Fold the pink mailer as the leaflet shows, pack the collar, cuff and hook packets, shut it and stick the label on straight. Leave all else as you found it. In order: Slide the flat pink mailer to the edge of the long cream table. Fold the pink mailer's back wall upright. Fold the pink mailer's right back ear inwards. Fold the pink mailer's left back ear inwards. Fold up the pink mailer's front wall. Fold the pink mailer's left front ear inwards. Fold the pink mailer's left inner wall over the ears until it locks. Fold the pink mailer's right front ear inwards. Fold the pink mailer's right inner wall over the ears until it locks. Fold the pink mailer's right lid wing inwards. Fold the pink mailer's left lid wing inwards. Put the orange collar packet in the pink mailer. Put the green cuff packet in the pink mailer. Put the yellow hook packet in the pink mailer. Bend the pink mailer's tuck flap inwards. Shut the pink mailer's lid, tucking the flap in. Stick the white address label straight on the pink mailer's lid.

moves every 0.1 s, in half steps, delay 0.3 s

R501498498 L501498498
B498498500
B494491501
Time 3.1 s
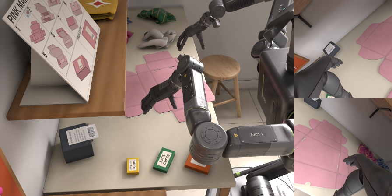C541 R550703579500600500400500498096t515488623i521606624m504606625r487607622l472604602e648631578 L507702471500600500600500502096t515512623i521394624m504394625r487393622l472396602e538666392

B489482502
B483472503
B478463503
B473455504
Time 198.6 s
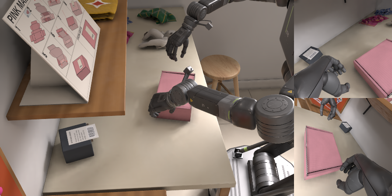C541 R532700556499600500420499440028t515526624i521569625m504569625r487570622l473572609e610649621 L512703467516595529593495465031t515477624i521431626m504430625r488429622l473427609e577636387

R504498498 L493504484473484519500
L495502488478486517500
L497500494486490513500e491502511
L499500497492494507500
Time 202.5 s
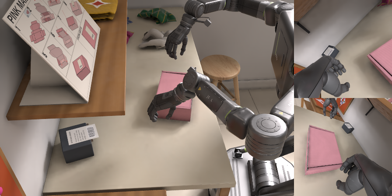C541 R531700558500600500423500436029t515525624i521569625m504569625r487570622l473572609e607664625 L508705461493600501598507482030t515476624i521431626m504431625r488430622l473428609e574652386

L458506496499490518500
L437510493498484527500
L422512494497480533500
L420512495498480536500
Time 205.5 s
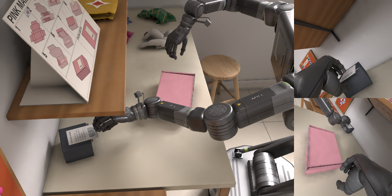C541 R531700558500600500423500436029t515525624i521569625m504569625r487570622l473572609e607665626 L448714456427564475561577520030t515476624i521431626m504431625r488430622l473428609e555676423

L469496489
L478498490
L490498494
hold
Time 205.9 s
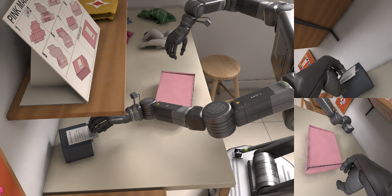C541 R531700558500600500423500436029t515525624i521569625m504569625r487570622l473572609e607665626 L443714454428564475561577520030t515476624i521431626m504431625r488430622l473428609e554676427

hold
Lt500498500i500503500m500503500r500503500l500503500
Lt500495500i500506500m500505500r500506500l500505500
Lm500505500l500505500
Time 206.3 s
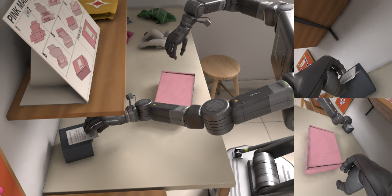C541 R531700558500600500423500436029t515525624i521569625m504569625r487570622l473572609e607665626 L440714453428564475561577521030t515476624i521431626m504431625r488430622l473428609e553676430

Lt500496500i500506500m500505500r500506500l500505500
Lt500496500i500506500m500505500r500506500l500505500
Lt500496500i500506500m500505500r500506500l500505500
Lt500496500i500506500m500505500r500506500l500505500
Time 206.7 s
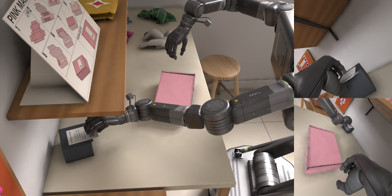C541 R531700558500600500423500436029t515525624i521569625m504569625r487570622l473572609e607665626 L440714453427564475561577520022t515472624i521435626m504435625r488435622l473432609e553676430

Lt500496500i500506500m500505500r500506500l500505500
Lt500496500i500506500m500505500r500506500l500505500
Lt500496500i500506500m500505500r500505499l500505500
Lt500495500m500506500l500505500
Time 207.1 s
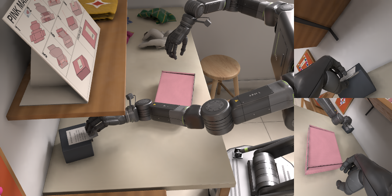C541 R531700558500600500423500436029t515525624i521569625m504569625r487570622l473572609e607665626 L440714453427564475561577520011t515467624i521442626m504441625r488442622l473438609e553676430

Lt500498499i500503499m500500499r500505500l500507500
Lt500494498i500504498m500500499
hold
L503496499t501491498i500505499m500502500r500502499l500502500
